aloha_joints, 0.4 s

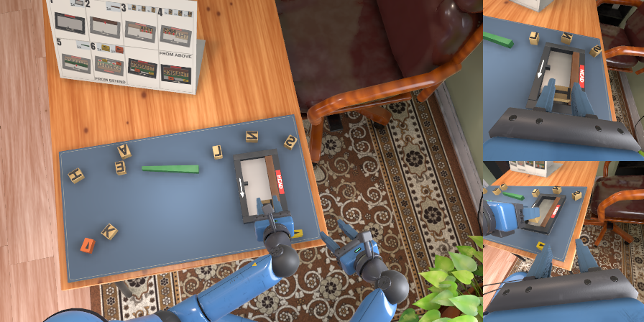R joints 18 -7 113 50 -82 116, 490 -172 850, 53 63 -57, 76 -65 0, 46. L joints -44 7 94 -48 -81 -112, 523 13 822, 71 33 -62, 42 -91 -1, 33. Torso joints 623. Base. Camera 170 -10 2211, 31 8 -95, 27 -96 0
[-0.772, 0.114, 1.646, -0.839, -1.411, -1.956, 0.35, 0.318, -0.126, 1.969, 0.875, -1.428, 2.021, 0.49, 0.623, 0.000, 0.000, 0.000]

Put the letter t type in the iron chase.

[-0.774, 0.109, 1.621, -0.850, -1.387, -1.927, 0.31, 0.318, -0.126, 1.969, 0.875, -1.428, 2.021, 0.49, 0.623, 0.000, 0.000, 0.000]
